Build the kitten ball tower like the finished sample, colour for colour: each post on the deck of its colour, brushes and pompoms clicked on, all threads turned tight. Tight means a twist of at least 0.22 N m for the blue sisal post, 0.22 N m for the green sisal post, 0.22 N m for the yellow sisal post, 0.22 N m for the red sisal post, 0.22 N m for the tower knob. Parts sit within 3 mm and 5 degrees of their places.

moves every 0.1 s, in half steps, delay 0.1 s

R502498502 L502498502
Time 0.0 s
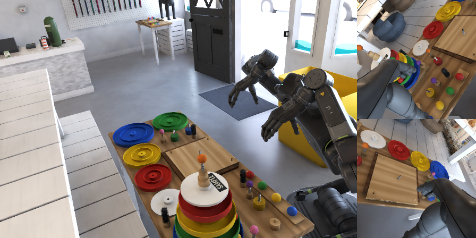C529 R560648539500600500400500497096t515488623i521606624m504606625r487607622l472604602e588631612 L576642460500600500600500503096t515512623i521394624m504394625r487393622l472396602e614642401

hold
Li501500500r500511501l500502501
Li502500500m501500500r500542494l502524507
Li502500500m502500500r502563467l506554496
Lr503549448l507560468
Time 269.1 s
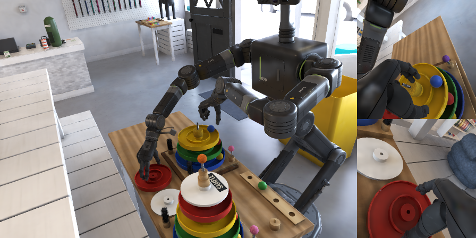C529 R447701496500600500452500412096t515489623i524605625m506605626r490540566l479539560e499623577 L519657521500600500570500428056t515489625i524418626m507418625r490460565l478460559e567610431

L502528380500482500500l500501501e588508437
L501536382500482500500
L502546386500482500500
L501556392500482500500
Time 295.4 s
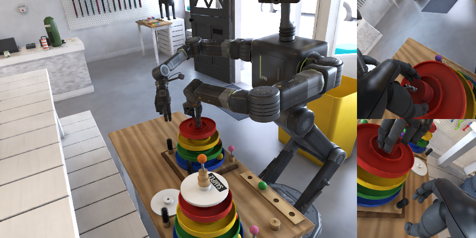C529 R468663553500600500502500400049t515515624i523579625m506579625r490541566l479539560e510601638 L503657525500600499529499404049t515485625i524421626m506421626r490460563l479461556e557599443

L502498500502426500500r500500502
L502498498502430500500r500500502l500500502
L504500499500432500500e499482504
L504498499500432500500l500500502e494524503
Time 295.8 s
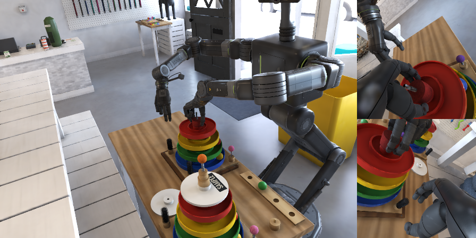C529 R468663554500600500502500400049t515515624i523579625m506579625r490541566l479539560e510602638 L503658525500600499571500429049t515485625i524421626m506421626r490460566l478461558e558588442

L502498500500426500500e489564506
L500494498500408500500e478562526
L502500500500392500500
L500498502500386502500
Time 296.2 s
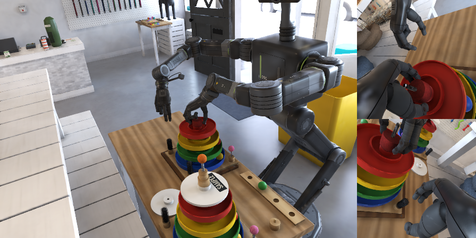C529 R468663553500600500502500400049t515515624i523579625m506579625r490541566l479539560e510601638 L503657525501600500599499483049t515485625i524421626m506421626r490460566l478461560e555599447

L502498502498386502500e453508590
L502498500498390500500e458520593
L504498497498404498500
L504498499498428498500
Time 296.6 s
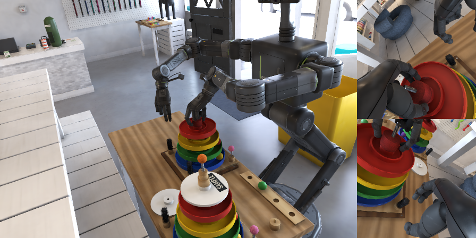C529 R468663554500600500502500400049t515515624i523579625m506579625r490541566l479539560e510602638 L503657525500600500583500555049t515485625i524421626m506421626r490460566l478461560e547603463

L504498499498452500500t500499500
hold
hold
L504498497500500498500
